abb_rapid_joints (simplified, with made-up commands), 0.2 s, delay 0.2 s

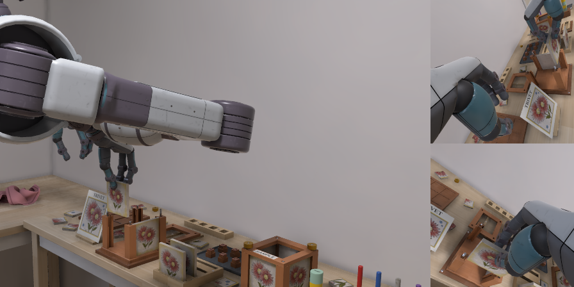R joints 85 10 -96 125 38 -105 104, 428 181 236, 1 -3 -100, 100 10 1, 3, tips 21 45 153, 33 69 155, 7 69 154. L joints 133 111 -129 121 104 -51 -40, 435 474 271, 13 -12 -98, -71 68 -17, 36, tips 22 -30 153, 34 -86 155, 9 -86 154. Torso joints 561. Base. Camera -369 -1225 652, 63 76 -18, 77 -64 2
T_ROB_R: MoveAbsJ [84.5,9.8,-95.5,125.1,38.4,-104.8,104.2], v10, fine, tool0;
T_ROB_R: g_MoveTo 3.0;
T_ROB_R: Set_thumb [20.7,45.3,152.5];
T_ROB_R: Set_index [33.3,68.5,154.9];
T_ROB_R: Set_middle [6.9,68.9,154.3];
T_ROB_L: MoveAbsJ [133.1,111.1,-129.1,121.2,104.2,-51.2,-39.5], v10, fine, tool0;
T_ROB_L: g_MoveTo 36.1;
T_ROB_L: Set_thumb [21.5,-29.8,152.8];
T_ROB_L: Set_index [33.6,-86.5,154.5];
T_ROB_L: Set_middle [8.7,-86.2,154.2];
Set_torso [561.5];
Set_base [0.0,0.0,0.0];

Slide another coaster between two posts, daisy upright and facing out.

T_ROB_R: MoveAbsJ [83.8,8.6,-97.7,123.8,36.1,-105.4,104.3], v50, fine, tool0;
T_ROB_R: g_MoveTo 0.0;
T_ROB_R: Set_thumb [24.7,78.3,138.5];
T_ROB_R: Set_index [29.6,50.1,146.8];
T_ROB_R: Set_middle [7.0,52.7,146.0];
T_ROB_L: g_MoveTo 36.4;
T_ROB_L: Set_thumb [21.7,-29.9,153.0];
T_ROB_L: Set_index [33.6,-85.9,154.6];
T_ROB_L: Set_middle [8.7,-86.5,154.3];
